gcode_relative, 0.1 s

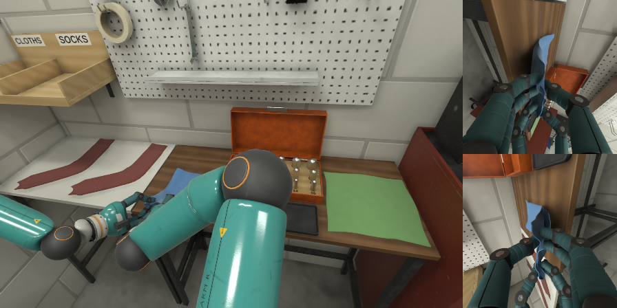R 561 -11 68, 87 10 -49, -50 1 -87, 0, tips 0 -5 143, 12 8 145, -12 10 145. L 565 67 66, 84 -38 -39, 41 -3 91, 0, tips 0 9 146, 12 -6 148, -12 -7 148. Base. Camera 149 -289 596, 77 18 -61, 17 -98 -7

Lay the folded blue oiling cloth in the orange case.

T1 G91 G1 X3.2 Y0.4 Z11.4 A0.2 B2.1 C0.2 S0.0
T2 G91 G1 X3.2 Y0.5 Z11.6 A0.4 B2.6 C0.2 S0.0
